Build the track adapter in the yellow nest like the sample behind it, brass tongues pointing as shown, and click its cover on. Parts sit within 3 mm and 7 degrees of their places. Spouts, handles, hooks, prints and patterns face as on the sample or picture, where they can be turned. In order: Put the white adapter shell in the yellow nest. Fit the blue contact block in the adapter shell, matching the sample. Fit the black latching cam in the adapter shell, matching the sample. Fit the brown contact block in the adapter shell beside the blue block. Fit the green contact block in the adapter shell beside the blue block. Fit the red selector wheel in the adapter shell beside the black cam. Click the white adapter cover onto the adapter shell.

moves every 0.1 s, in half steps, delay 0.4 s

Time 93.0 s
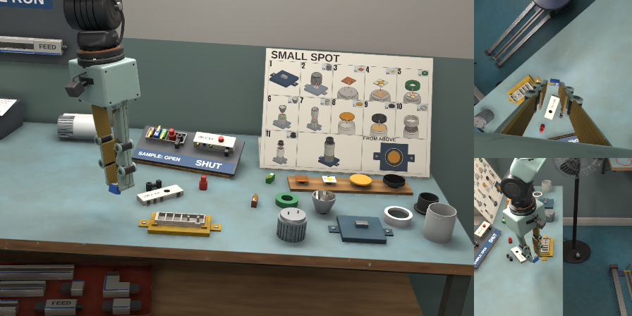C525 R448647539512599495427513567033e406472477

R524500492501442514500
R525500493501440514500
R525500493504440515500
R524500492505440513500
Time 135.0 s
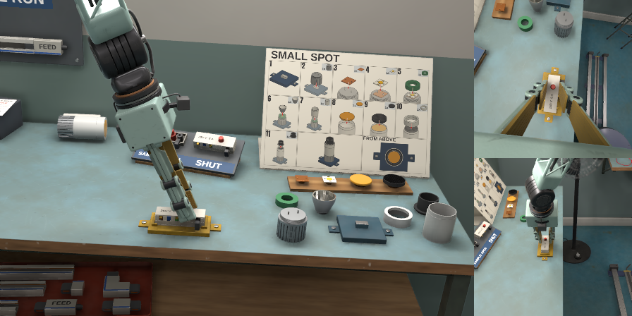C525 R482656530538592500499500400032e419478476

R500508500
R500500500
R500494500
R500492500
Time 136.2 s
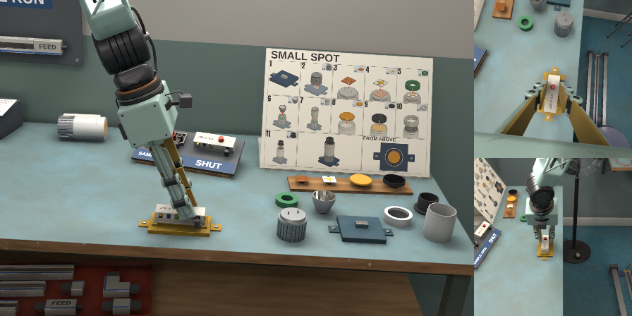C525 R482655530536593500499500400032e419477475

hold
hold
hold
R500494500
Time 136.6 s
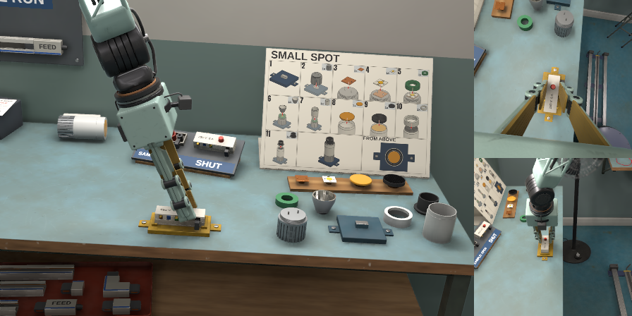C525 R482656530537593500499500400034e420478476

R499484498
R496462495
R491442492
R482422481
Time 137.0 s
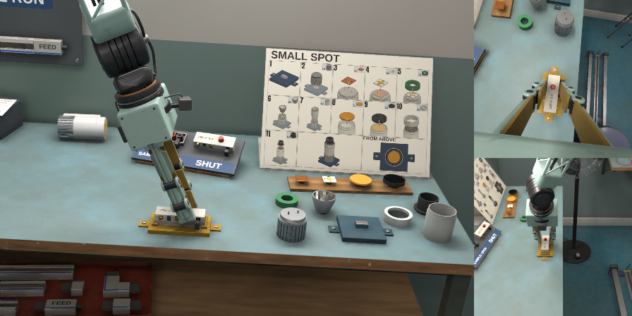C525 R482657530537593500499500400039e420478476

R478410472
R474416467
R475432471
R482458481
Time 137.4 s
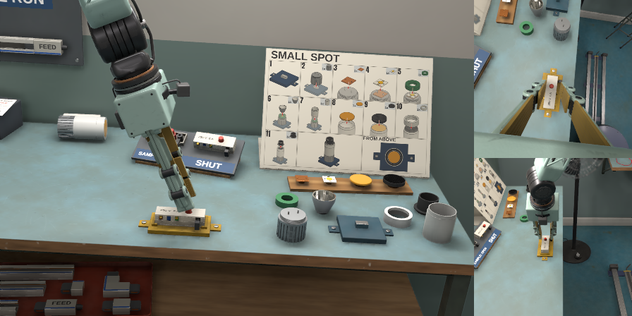C525 R481647528537593500500501400039e417473472

R490476487
R498492494
hold
R500500500
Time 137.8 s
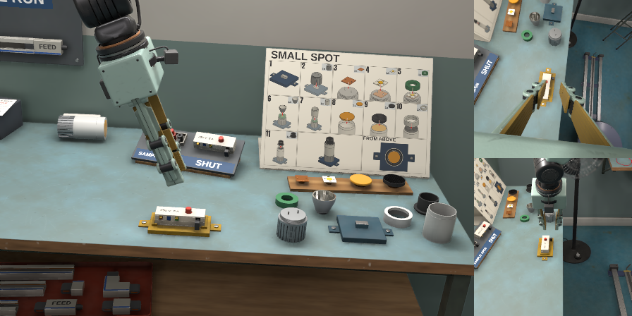C525 R476631522537593501500501400039e409459460

hold
hold
hold
hold
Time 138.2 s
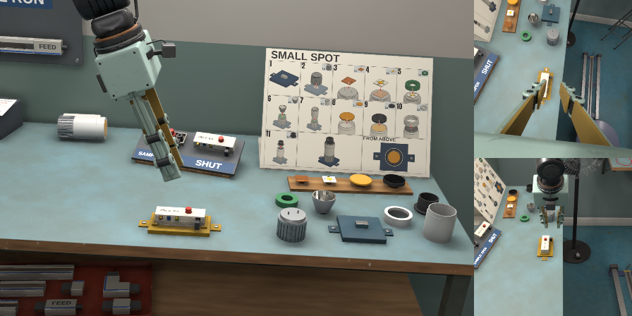C525 R475629521537593500500500400039e408457458

hold
hold
hold
hold
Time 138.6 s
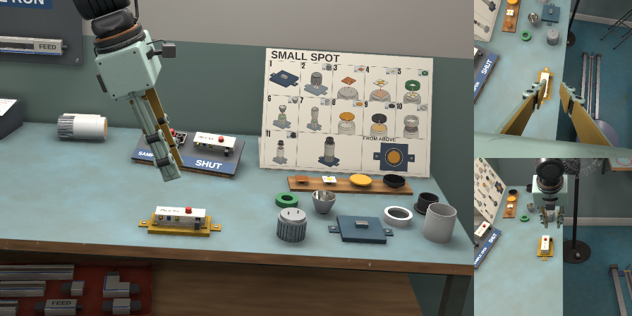C525 R475629521537593500499500400039e408457458

hold
hold
hold
hold
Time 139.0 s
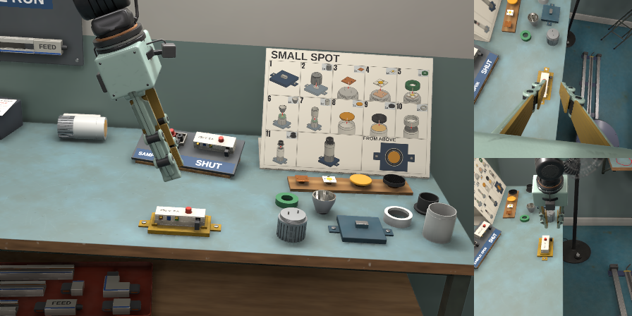C525 R475629521537593500499500400039e408457458

done
